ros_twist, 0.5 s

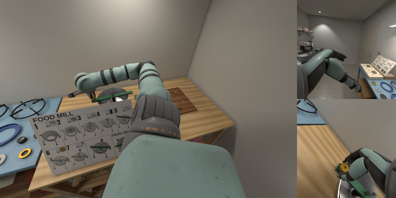R 431 -500 166, 0 0 -100, 57 -82 -1, 29, tips 13 17 105, 18 58 105, 3 59 105. L 390 250 585, 70 -47 -54, -68 -69 -27, 81, tips 13 10 103, 18 -89 104, 3 -89 105. Base. Head -80 43. Camera 22 -82 630, 10 -72 -69, -98 -17 3

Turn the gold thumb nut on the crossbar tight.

right_twist: {linear: {x: -0.002, y: 0.003, z: 0.000}, angular: {x: 0.01, y: 0.00, z: 1.96}}
right_gripper: {position: 0.033}
right_thumb: {thumb_x: 0.000, thumb_y: 0.005, thumb_z: 0.000}
right_index: {index_x: 0.000, index_y: 0.000, index_z: 0.000}
right_middle: {middle_x: 0.002, middle_y: 0.002, middle_z: 0.000}
left_twist: {linear: {x: -0.001, y: 0.000, z: 0.000}, angular: {x: 0.00, y: 0.00, z: 0.00}}
left_gripper: {position: 0.081}
left_thumb: {thumb_x: 0.000, thumb_y: 0.000, thumb_z: 0.000}
left_index: {index_x: 0.000, index_y: 0.000, index_z: 0.000}
left_middle: {middle_x: 0.000, middle_y: 0.000, middle_z: 0.000}
cmd_vel: {linear: {x: 0.000, y: 0.000}, angular: {z: 0.000}}
head: {pan: 0.00, tilt: 0.00}
